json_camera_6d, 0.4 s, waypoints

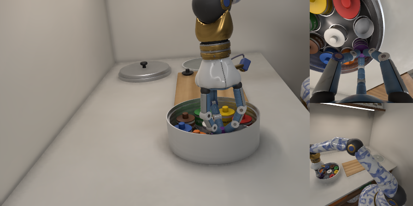R 140 50 695, 13 95 27, 15 25 -96, 8, tips 0 -11 146, 12 6 147, -10 6 146. Base. Camera 388, -10 -92 -37
{"arm": {"position": [0.140, 0.050, 0.695], "rotation": [0.980, -0.164, 0.113, 0.152, 0.252, -0.956], "gripper": 0.008, "thumb": [0.000, -0.011, 0.146], "index": [0.012, 0.006, 0.147], "middle": [-0.010, 0.006, 0.146]}, "base": [0.000, 0.000, 0.000]}

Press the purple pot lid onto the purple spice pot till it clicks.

{"arm": {"position": [0.141, 0.056, 0.699], "rotation": [0.980, -0.164, 0.113, 0.152, 0.251, -0.956], "gripper": 0.012, "thumb": [0.000, -0.014, 0.146], "index": [0.013, 0.007, 0.147], "middle": [-0.012, 0.006, 0.147]}, "base": [0.000, 0.000, 0.000]}
